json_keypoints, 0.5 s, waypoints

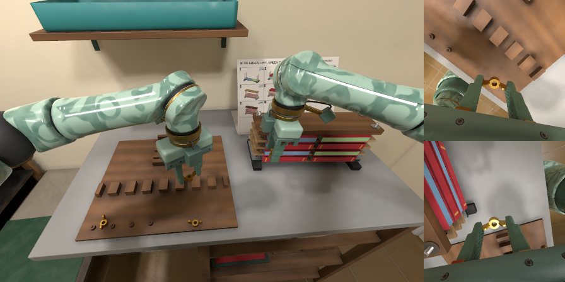R 504 -164 154, -1 1 -100, -100 1 1, 37. L 441 57 138, -1 1 -100, 55 -83 -2, 37. Base. Head 0 42. Camera 161 0 503, 74 0 -67, 0 -100 0
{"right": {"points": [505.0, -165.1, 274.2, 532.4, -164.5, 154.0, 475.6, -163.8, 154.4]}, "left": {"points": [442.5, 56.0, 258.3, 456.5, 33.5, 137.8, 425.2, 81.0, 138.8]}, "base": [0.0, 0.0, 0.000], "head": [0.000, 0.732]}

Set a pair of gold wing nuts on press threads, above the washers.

{"right": {"points": [589.5, -323.1, 349.4, 598.8, -323.1, 229.4, 578.8, -323.2, 229.5]}, "left": {"points": [517.1, -10.5, 347.3, 523.7, -16.6, 227.2, 508.7, -3.3, 227.4]}, "base": [-0.1, 0.2, 0.000]}
